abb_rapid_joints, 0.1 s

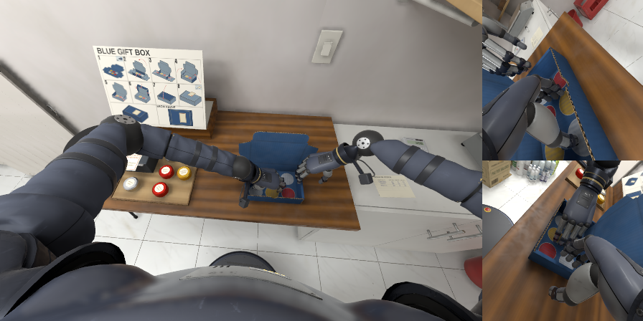R joints 56 56 -80 97 100 -57 -60, 445 -213 949, -5 -7 -100, 0 100 -7, 60, tips 15 14 124, 21 90 126, 4 87 127, -12 80 122, -27 83 109. L joints 68 19 -115 94 45 -25 11, 424 -60 877, 18 -1 -98, -6 100 -2, 76, tips 13 -1 124, 20 -91 125, 4 -92 125, -12 -94 122, -28 -95 107. Torso joints 847. Base. Head 7 57. Camera 117 9 1545, 54 6 -84, 11 -99 0
T_ROB_R: MoveAbsJ [56.4,56.2,-80.2,97.1,100.0,-56.8,-60.3], vmax, fine, tool0;
T_ROB_R: g_MoveTo 59.7;
T_ROB_R: Set_thumb [14.9,14.0,124.4];
T_ROB_R: Set_index [20.5,90.2,125.7];
T_ROB_R: Set_middle [4.0,87.2,126.6];
T_ROB_R: Set_ring [-12.2,79.8,121.9];
T_ROB_R: Set_little [-27.2,82.9,109.4];
T_ROB_L: MoveAbsJ [68.4,18.7,-114.7,93.8,45.2,-24.6,11.2], vmax, fine, tool0;
T_ROB_L: g_MoveTo 76.0;
T_ROB_L: Set_thumb [12.7,-0.8,124.0];
T_ROB_L: Set_index [20.2,-91.2,125.2];
T_ROB_L: Set_middle [3.7,-92.5,125.4];
T_ROB_L: Set_ring [-12.2,-93.9,121.8];
T_ROB_L: Set_little [-27.9,-94.7,107.1];
Set_torso [847.2];
Set_base [0.0,0.0,0.0];
Set_head [6.6,57.1];

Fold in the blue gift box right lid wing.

T_ROB_R: MoveAbsJ [55.6,58.8,-76.2,91.0,112.7,-61.3,-57.9], vmax, fine, tool0;
T_ROB_R: g_MoveTo 57.6;
T_ROB_R: Set_thumb [14.7,11.1,124.3];
T_ROB_R: Set_index [21.0,84.3,125.4];
T_ROB_R: Set_middle [4.0,83.4,124.9];
T_ROB_R: Set_ring [-12.2,83.3,121.4];
T_ROB_R: Set_little [-27.3,85.1,109.0];
T_ROB_L: MoveAbsJ [67.9,18.0,-115.5,91.9,45.7,-24.1,10.7], vmax, fine, tool0;
T_ROB_L: g_MoveTo 76.5;
T_ROB_L: Set_thumb [14.7,-1.0,124.3];
T_ROB_L: Set_index [21.1,-92.9,125.4];
T_ROB_L: Set_middle [3.7,-92.7,125.5];
T_ROB_L: Set_ring [-12.3,-94.1,121.7];
T_ROB_L: Set_little [-27.9,-94.9,106.6];
Set_head [6.5,57.0];
